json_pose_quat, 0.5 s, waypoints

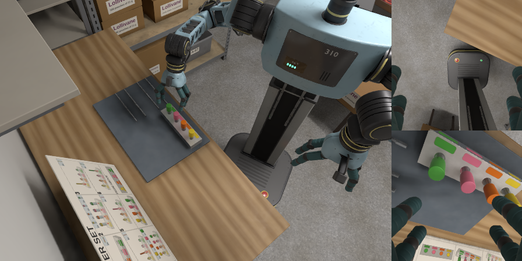R 300 -392 146, 34 6 -94, -10 99 3, 73, tips 18 -44 132, 19 45 131, -19 46 132, -19 -43 132. L 434 126 371, 0 0 -100, 0 -100 0, 112, tips 19 66 131, 19 -66 131, -19 -66 131, -19 66 131. Base. Camera 830 -38 965, -48 -22 -85, -48 88 4
{"right": {"position": [0.300, -0.392, 0.146], "rotation": [0.174, -0.049, 0.983, 0.024], "gripper": 0.073, "thumb": [0.018, -0.044, 0.132], "index": [0.019, 0.045, 0.131], "middle": [-0.019, 0.046, 0.132], "ring": [-0.019, -0.043, 0.132]}, "left": {"position": [0.434, 0.126, 0.371], "rotation": [0.000, -1.000, 0.000, 0.001], "gripper": 0.112, "thumb": [0.019, 0.066, 0.131], "index": [0.019, -0.066, 0.131], "middle": [-0.019, -0.066, 0.131], "ring": [-0.019, 0.066, 0.131]}, "base": [0.000, 0.000, 0.000]}

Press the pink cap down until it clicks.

{"right": {"position": [0.240, -0.463, 0.200], "rotation": [0.173, -0.049, 0.983, 0.023], "gripper": 0.081, "thumb": [0.018, -0.049, 0.131], "index": [0.019, 0.049, 0.131], "middle": [-0.019, 0.050, 0.131], "ring": [-0.019, -0.050, 0.131]}, "left": {"position": [0.434, 0.126, 0.370], "rotation": [0.002, -1.000, 0.000, 0.000]}}
